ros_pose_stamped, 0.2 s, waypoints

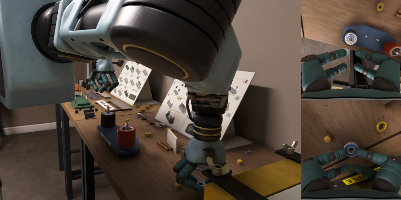R 283 -386 19, 1 0 -100, 72 -69 0, 19, tips 19 -17 109, 19 19 110, -19 10 106, -19 -10 106. L 319 96 167, 0 0 -100, 2 -100 0, 16, tips 19 16 109, 19 -16 109, -19 -16 109, -19 16 109. Base. Camera -129 -654 334, 66 72 -21, 74 -67 3
right_pose: {position: {x: 0.2831, y: -0.3856, z: 0.0191}, orientation: {x: 0.920, y: 0.393, z: 0.004, w: 0.001}}
right_gripper: {position: 0.0192}
right_thumb: {thumb_x: 0.0186, thumb_y: -0.0168, thumb_z: 0.1087}
right_index: {index_x: 0.0186, index_y: 0.0186, index_z: 0.1096}
right_middle: {middle_x: -0.0186, middle_y: 0.0102, middle_z: 0.1058}
right_ring: {ring_x: -0.0186, ring_y: -0.0100, ring_z: 0.1057}
left_pose: {position: {x: 0.3193, y: 0.0961, z: 0.1669}, orientation: {x: -1.000, y: -0.009, z: -0.001, w: 0.001}}
left_gripper: {position: 0.0160}
left_thumb: {thumb_x: 0.0186, thumb_y: 0.0161, thumb_z: 0.1091}
left_index: {index_x: 0.0186, index_y: -0.0162, index_z: 0.1094}
left_middle: {middle_x: -0.0186, middle_y: -0.0161, middle_z: 0.1093}
left_ring: {ring_x: -0.0186, ring_y: 0.0156, ring_z: 0.1091}
base: {forward: 0.0000, left: 0.0000, turn_left: 0.000}

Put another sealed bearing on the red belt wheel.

right_pose: {position: {x: 0.3036, y: -0.3226, z: 0.0882}, orientation: {x: 0.922, y: 0.387, z: -0.001, w: 0.000}}
right_gripper: {position: 0.0046}
right_thumb: {thumb_x: 0.0186, thumb_y: -0.0118, thumb_z: 0.1059}
right_index: {index_x: 0.0186, index_y: 0.0102, index_z: 0.1049}
right_middle: {middle_x: -0.0186, middle_y: 0.0101, middle_z: 0.1059}
right_ring: {ring_x: -0.0186, ring_y: -0.0101, ring_z: 0.1058}
left_pose: {position: {x: 0.3198, y: 0.0963, z: 0.1662}, orientation: {x: -1.000, y: -0.003, z: -0.001, w: -0.001}}
left_gripper: {position: 0.0159}
left_index: {index_x: 0.0186, index_y: -0.0163, index_z: 0.1097}
left_middle: {middle_x: -0.0186, middle_y: -0.0149, middle_z: 0.1086}
left_ring: {ring_x: -0.0186, ring_y: 0.0157, ring_z: 0.1091}
base: {forward: -0.0002, left: 0.0001, turn_left: 0.000}
